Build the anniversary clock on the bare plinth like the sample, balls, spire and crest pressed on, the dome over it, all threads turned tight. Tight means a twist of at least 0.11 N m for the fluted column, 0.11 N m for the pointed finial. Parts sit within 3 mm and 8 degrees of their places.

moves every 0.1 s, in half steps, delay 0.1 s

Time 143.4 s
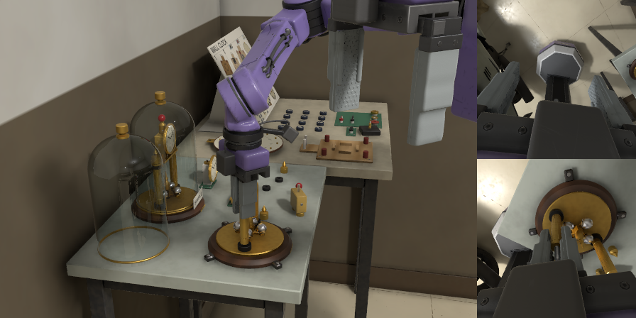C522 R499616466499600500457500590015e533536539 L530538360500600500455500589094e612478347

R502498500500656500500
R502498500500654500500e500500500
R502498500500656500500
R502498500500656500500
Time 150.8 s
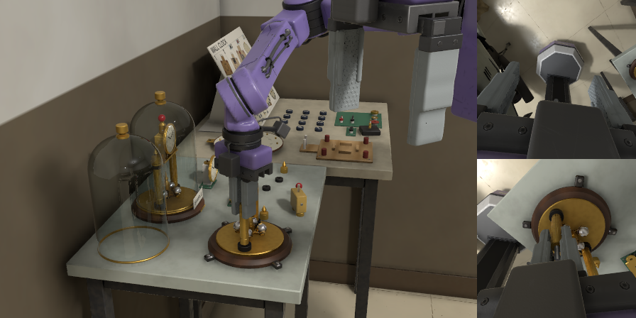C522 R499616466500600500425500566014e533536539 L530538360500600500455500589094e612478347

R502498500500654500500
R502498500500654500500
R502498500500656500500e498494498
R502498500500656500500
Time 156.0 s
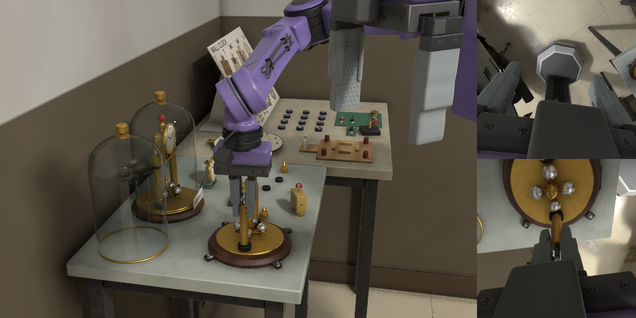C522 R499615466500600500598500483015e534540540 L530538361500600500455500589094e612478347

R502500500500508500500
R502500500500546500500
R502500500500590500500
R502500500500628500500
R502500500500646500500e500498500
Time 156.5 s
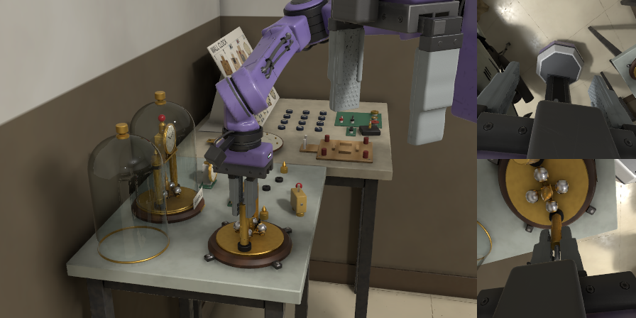C522 R499615466500600500591500459015e534540540 L530538360500600500455500589094e612478347

R500500500500652500500
R500500500500654500500
R500500500500654500500
R500500500500656500500e500494502
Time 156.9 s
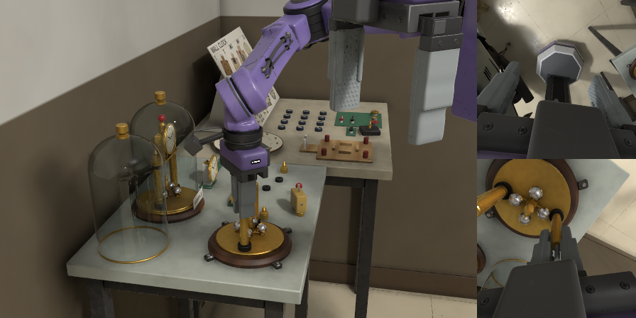C522 R499615466500600500535500406015e534539539 L530538360500600500455500589094e612478347

R500498500500656500500
R500498500500656500500
R500498500500656500500e500498500
R500498500500656500500
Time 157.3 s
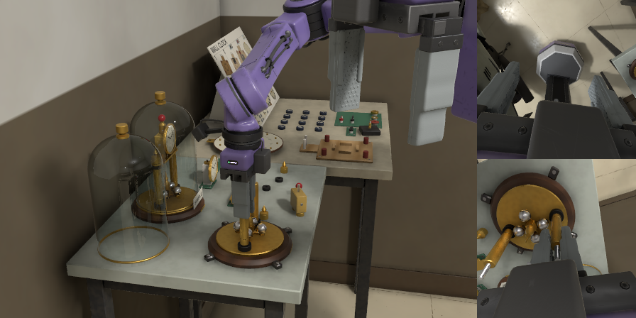C522 R499616466500600500456500410015e534538539 L530538360500600500455500589094e612478347

R500498500500656500500
R500498500500656500500
R500498502500656500500e500498500
R500498502500656500500
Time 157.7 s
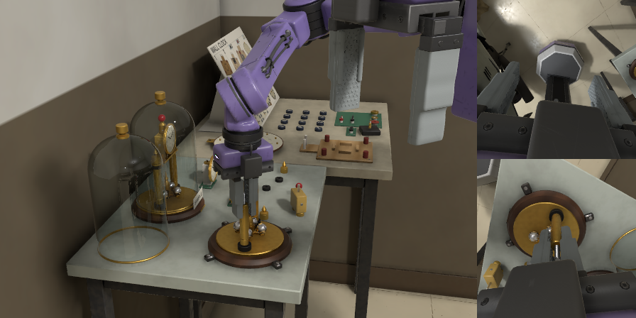C522 R499616466500600500404500471015e534537539 L530538360500600500455500589094e612478347

R500498502500656500500
R502498502500656500500
R502498502500656500500e498498496
R502498502500656500500
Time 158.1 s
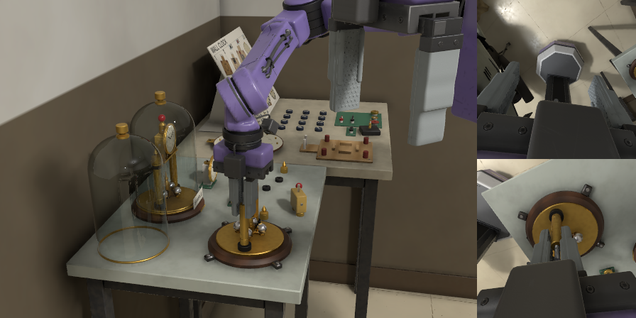C522 R499616466500600500413500550015e533537539 L530538360500600500455500589094e612478347

R502498502500656500500
R502498502500656500500
R502498500500656500500e498494498
R502498500500654500500
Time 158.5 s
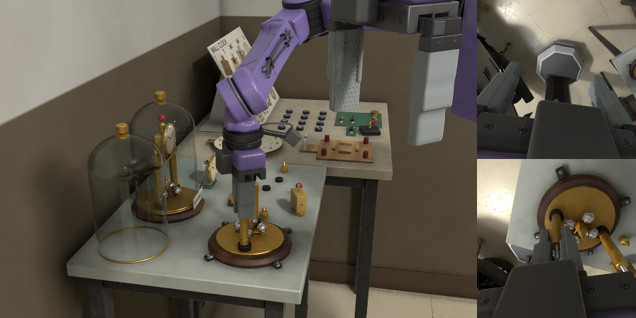C522 R499616466500600500477500597015e533536539 L530538360500600500455500589094e612478347

R502498500500654500500
R502498500500656500500e500498500
R502498500500656500500
R502498500500648500500
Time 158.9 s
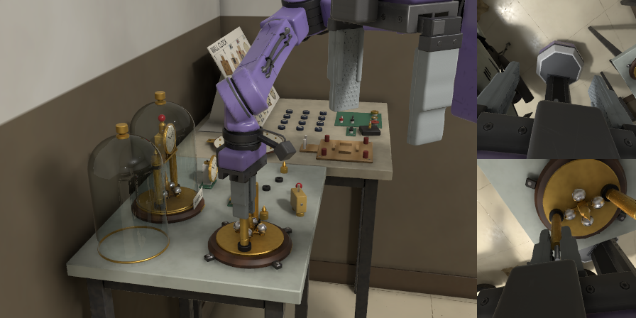C522 R499616466500600500554500584015e533535539 L530538361500600500455500589094e612478347

R502498500500610500500
R502498500500566500500
hold
hold
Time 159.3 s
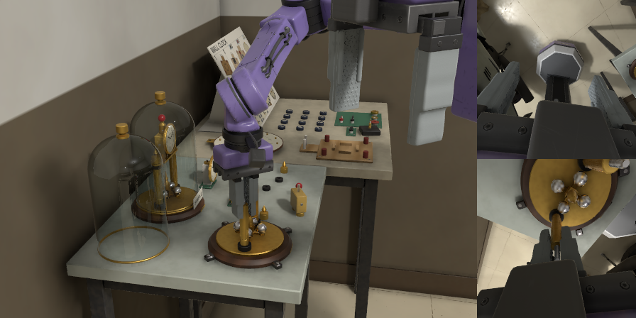C522 R499616466500600500591500542015e533534538 L530538360500600500455500589094e612478347

hold
hold
R502498500500500500510
hold
hold
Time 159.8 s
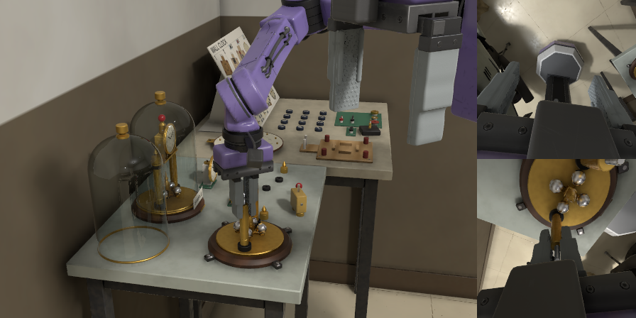C522 R499616466500600500592500540016e533534538 L530538361500600500455500589094e612478347

hold
R500500500500492500500
R498500500500454500500
R500500500500408500500e502508502
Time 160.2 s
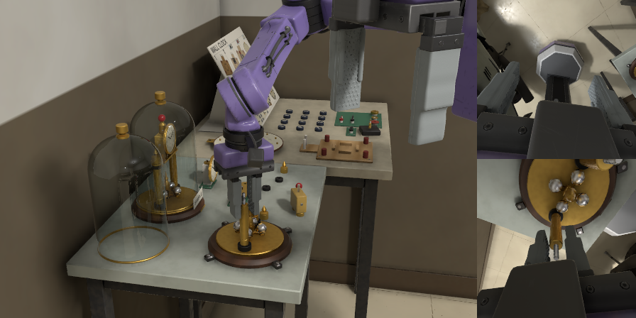C522 R499615466500600500592500540025e533534538 L530538360500600500455500589094e612478347

R500500500500370500500
R500500500500352500500
R500500500500344500500
R500500500500342500500e502506502
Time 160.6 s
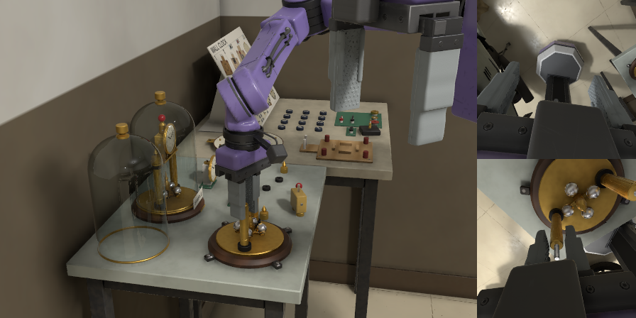C522 R499615466500600500558500581025e533535539 L530538360500600500455500589094e612478347

R500500500500340500500
R500500500500342500500
R500498502500342500500e502510500
R500498502500342500500
